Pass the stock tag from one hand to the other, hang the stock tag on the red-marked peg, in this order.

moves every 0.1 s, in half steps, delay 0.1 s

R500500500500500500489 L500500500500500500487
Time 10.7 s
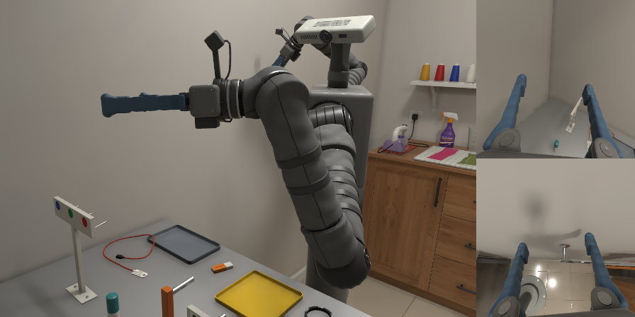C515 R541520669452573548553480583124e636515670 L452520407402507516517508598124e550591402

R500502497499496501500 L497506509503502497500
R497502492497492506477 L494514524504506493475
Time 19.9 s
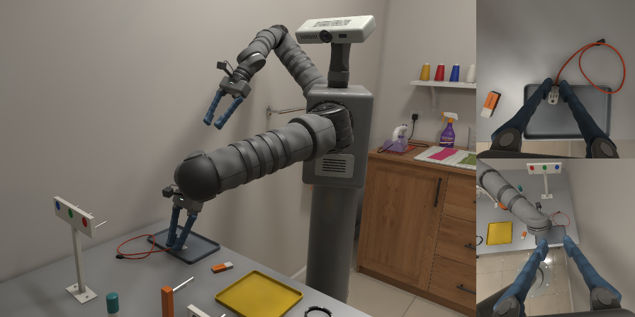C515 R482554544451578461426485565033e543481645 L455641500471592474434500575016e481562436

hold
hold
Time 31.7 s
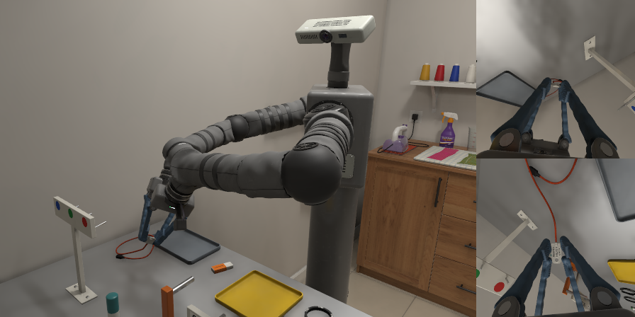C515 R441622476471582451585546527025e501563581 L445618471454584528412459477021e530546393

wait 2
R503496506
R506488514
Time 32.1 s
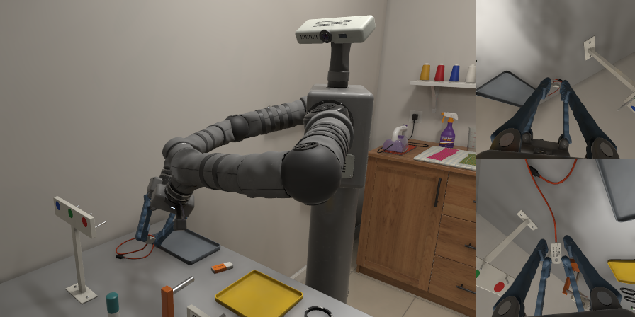C515 R441623476471582451585546527036e501563581 L445618472454584528412459477021e530546393

R514478529499500501512e490482546 L499498499499502499500
R527466541496500502500 L497494497494506497500
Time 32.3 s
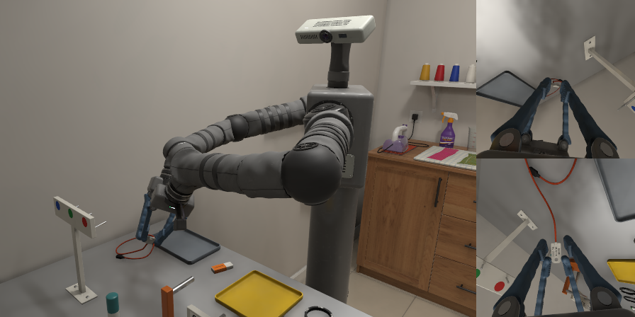C515 R442622477471582451585546527036e501563582 L445618472454584528412459477021e530546393

R536466544494498503520 L493486496487512496500
R535470538493498504500 L488476495479520497500
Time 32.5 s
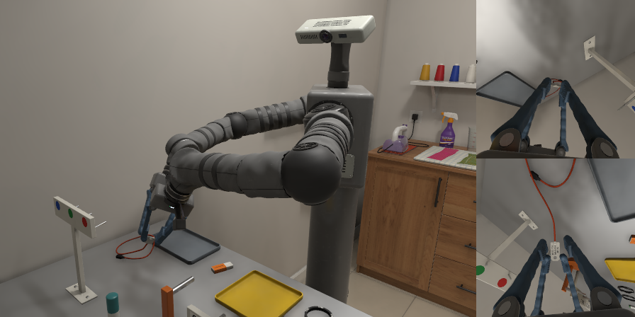C515 R443619480470582451585547526043e500561587 L445617471455585528411459478021e530546393

R528480526 L484470491472524495500
L483466489467528494500
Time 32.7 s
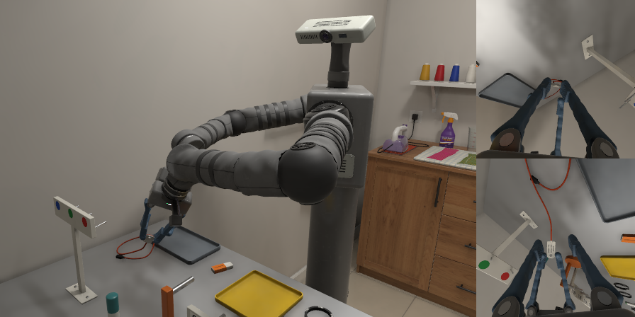C515 R446617484469580449584548526056e499561594 L444616471457586526410459485021e528546393

R509496505 L483464489466530493500
L480462489466532493500
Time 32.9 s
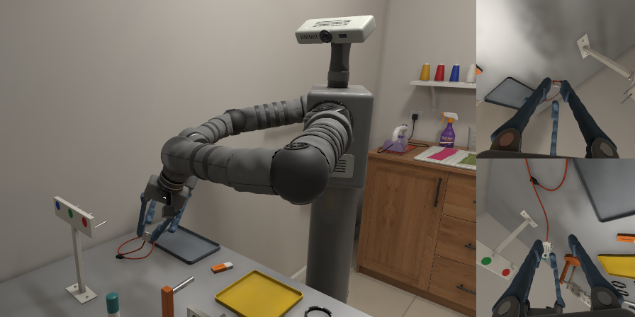C515 R448615485469579448583549525056e499560597 L443613470460589521409460496021e525546395

L481460491466532493500
L481460491466532493500
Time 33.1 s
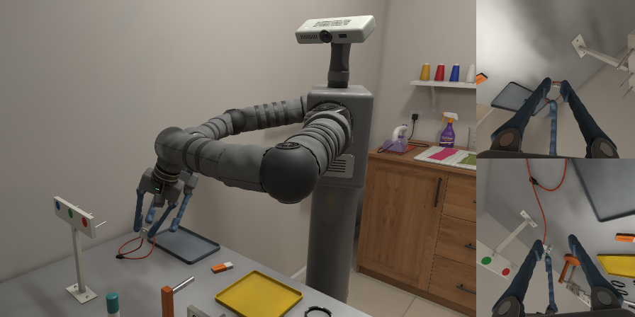C515 R448615485469579448583549525056e499560597 L441610469463592516408462508021e521546396

L483460489466532493500
L481462488466532493500e447482530
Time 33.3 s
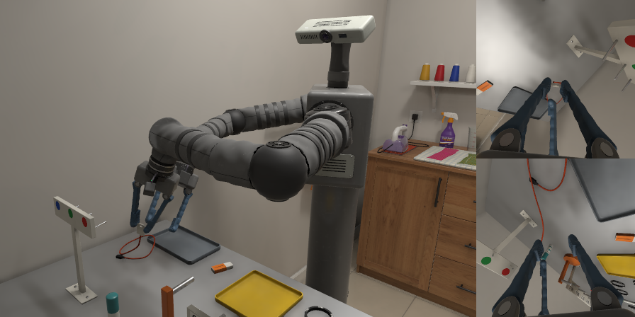C515 R449615485469580448583549525056e499560597 L439607468466594510409465520021e517546399

L481462488466530493500
L480462489464530494500
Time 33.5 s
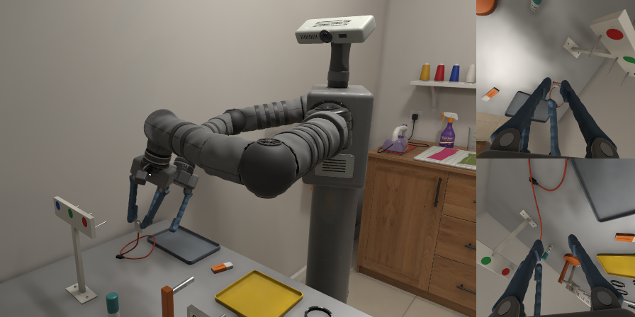C515 R449615485469580448583549525056e499560597 L438603467469595504410470532021e512545401

L478464485464530494500
L474468478466530493500
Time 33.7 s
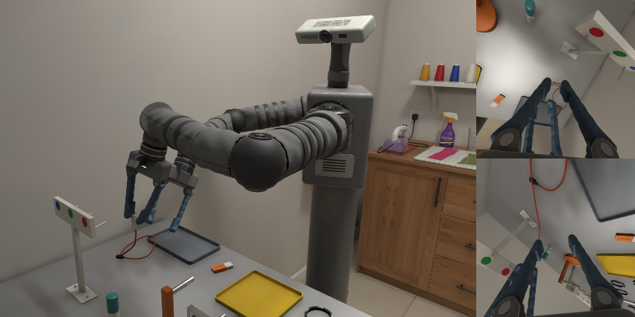C515 R449615485469580448583549525056e499560597 L436600466471596498413475542021e508543403

L468478470469528493500
L460492460470526494500
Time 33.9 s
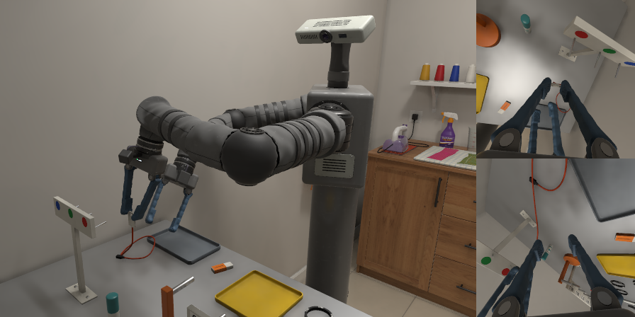C515 R449615485469580448583549525056e499560597 L434597465472596491417481552021e505542406

L460500458474522495500
L466504463481516496500
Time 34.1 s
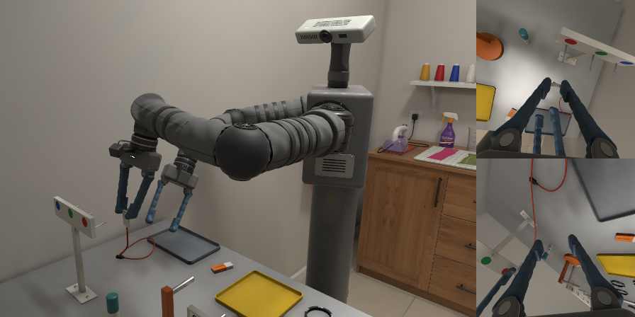C515 R449615485469580448583549525056e499560597 L431596462474595485421488560021e502540408

L476504475487510499500
L487502485
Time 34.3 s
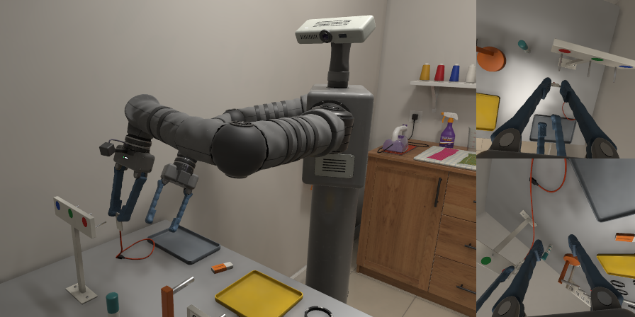C515 R449615485469580448583549525056e499560597 L428597458474595480424493565021e501540409

hold
hold
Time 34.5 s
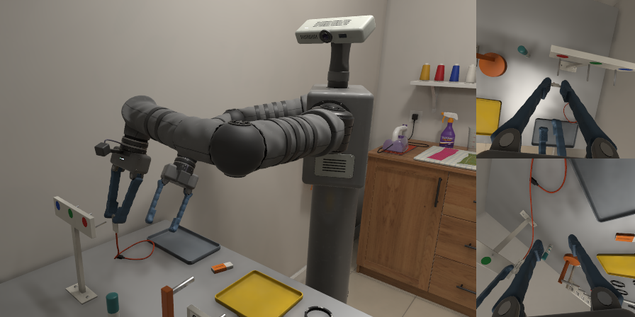C515 R449615485469580448583549525056e499560597 L427597457474594478425495566021e500540409

L499500499500502500500
hold
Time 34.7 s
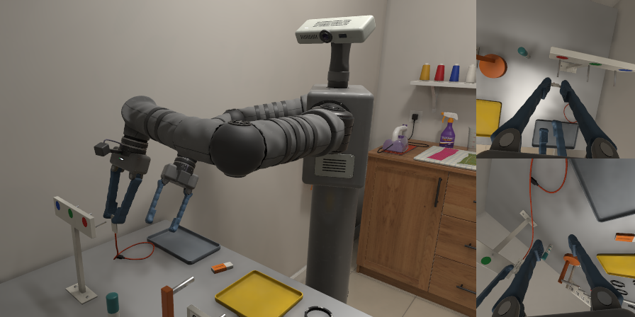C515 R449615485469580448583549525056e499560597 L427597456474594478426495567021e501540409

hold
hold
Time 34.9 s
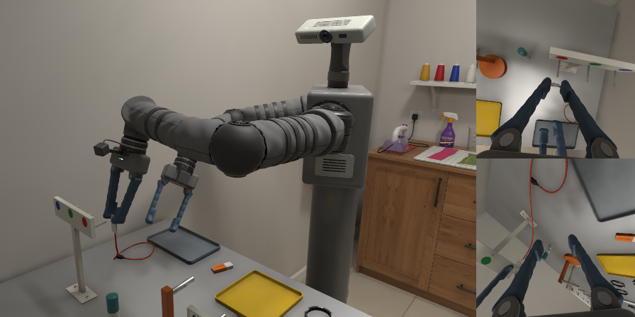C515 R449615485469580448583549525056e499560597 L426597456473594478426495567021e501540409

L497502497
L493502493
L487504488
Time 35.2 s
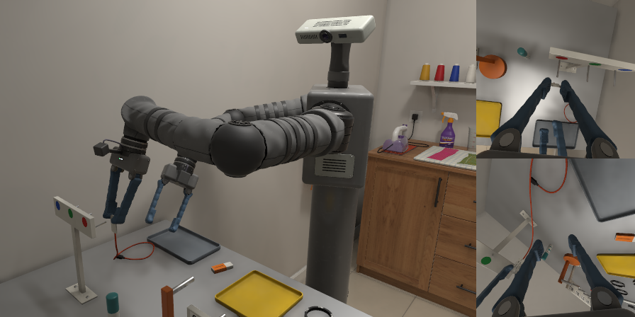C515 R449615485469580448583549525056e499560597 L426597456473594478426495567021e501540409

L484504485
L482504484
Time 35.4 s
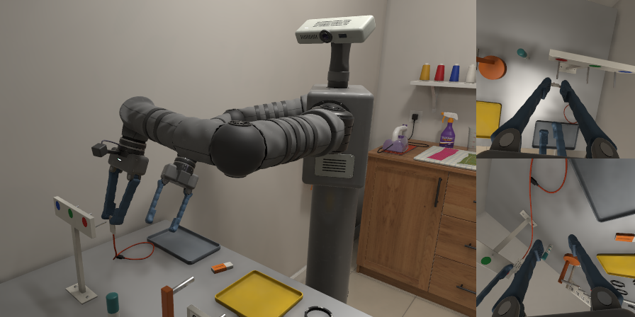C515 R449615485469580448583549525056e499560597 L425597455473594478426495567021e501540409

L482504484
L481504479
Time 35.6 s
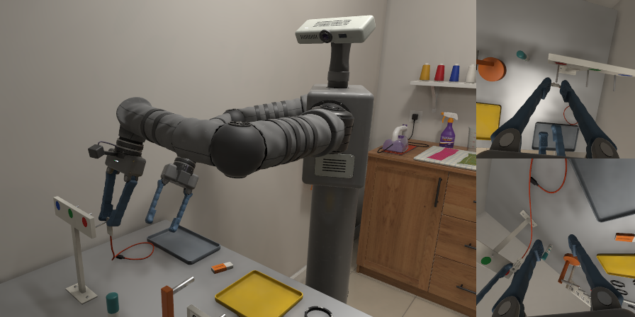C515 R449615485469580448583549525056e499560597 L424598454474594478426495567021e501540409

L479506478
L479506478
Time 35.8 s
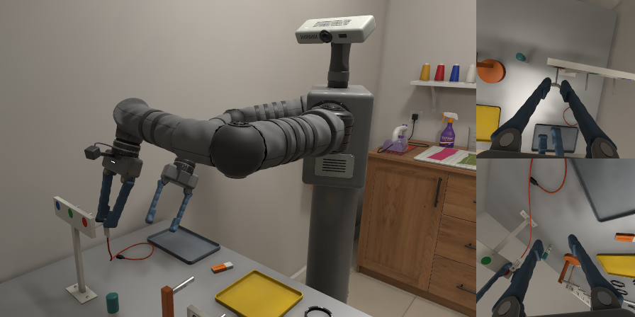C515 R449615485469580448583549525056e499560597 L422598453474594478426495567021e501540409

L482506481
hold
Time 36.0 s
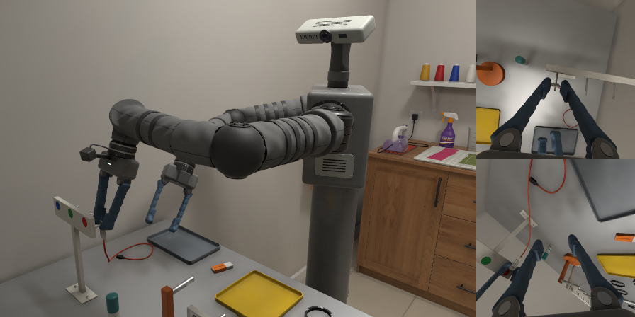C515 R449615485469580448583549525056e499560597 L421598451474594478426495567021e501540409

hold
hold
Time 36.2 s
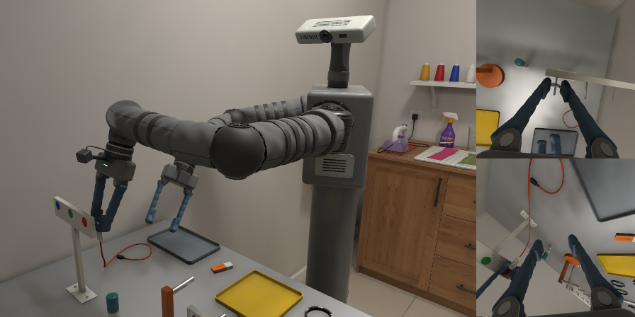C515 R449615485469580448583549525056e499560597 L420599449474594478426495567021e501541409

hold
L500500500500500500525
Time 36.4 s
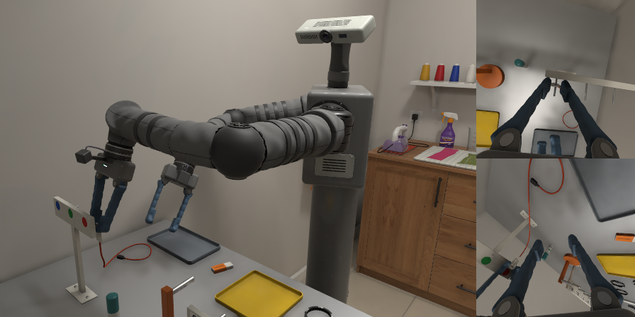C515 R449615485469580448583549525056e499560597 L419599449473594478426495567021e501541409

hold
hold
hold
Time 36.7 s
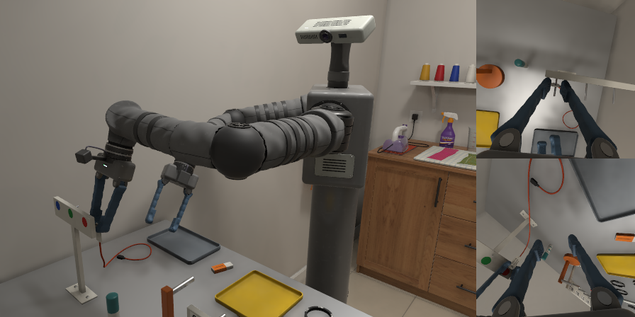C515 R449615485469580448583549525056e499560597 L419599449473594478426495567021e501541409

hold
hold
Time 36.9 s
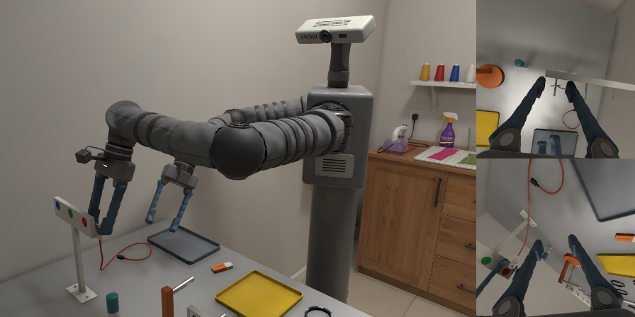C515 R449615485469580448583549525056e499560597 L419599449473594478426495567046e501541409

hold
L506494505
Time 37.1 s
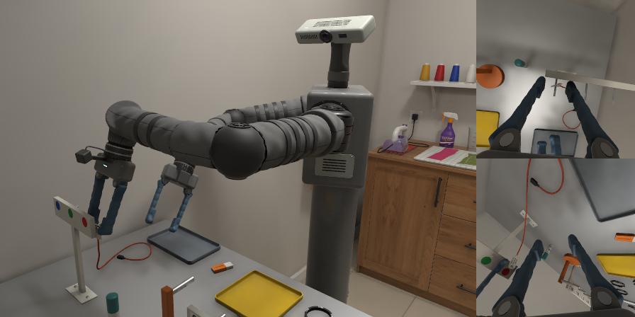C515 R449615485469580448583549525056e499560597 L419599449473594478426495567046e501541409

L513486512
L526470525501500501500
